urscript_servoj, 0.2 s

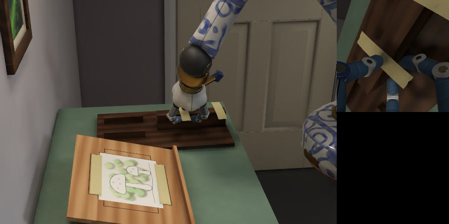R joints 22 36 9 115 -62 47 -42, 435 -249 866, -12 -56 -82, 17 80 -58, 30, tips 0 -24 146, 19 11 146, -20 11 146. Torso joints 525. Camera 864 929 1472, -28 -86 -43, -95 31 -1
servoj([0.3851, 0.6363, 0.1516, 1.9995, -1.0818, 0.8213, -0.7338])
rq_move(202)
set_thumb([0.000, -0.024, 0.146])
set_index([0.019, 0.011, 0.146])
set_middle([-0.020, 0.011, 0.146])
set_torso([0.525])

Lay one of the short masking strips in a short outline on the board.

rq_move(207)
set_thumb([0.000, -0.022, 0.145])
set_index([0.017, 0.010, 0.145])
set_middle([-0.018, 0.010, 0.145])
